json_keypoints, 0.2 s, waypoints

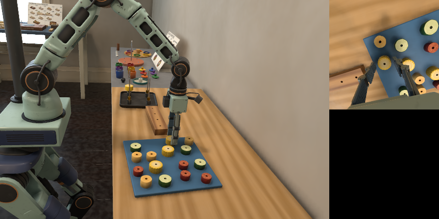R 516 -59 49, 0 0 -100, 0 -100 0, 60. Base. Camera 278 -940 578, 20 89 -42, 98 -17 9
{"arm": {"points": [515.8, -59.0, 169.0, 515.7, -19.3, 48.9, 515.7, -99.1, 49.0]}, "base": [0.0, 0.0, 0.000]}

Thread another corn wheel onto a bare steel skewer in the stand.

{"arm": {"points": [514.7, -59.4, 160.0, 514.7, -30.1, 40.0, 514.8, -88.8, 40.0]}, "base": [0.1, 0.5, 0.000]}
